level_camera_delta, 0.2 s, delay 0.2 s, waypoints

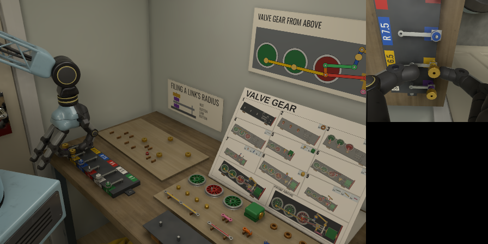R -351 574 945, 0 100 0, -73 -1 -68, 30, tips 0 -25 158, 30 125 157, 0 28 161, -30 124 158. Base. Camera 612, 1 44 90, 100 -1 0

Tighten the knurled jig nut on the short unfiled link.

R502501481500499500493t500500500i500499501m500493499r500500500 B500500499
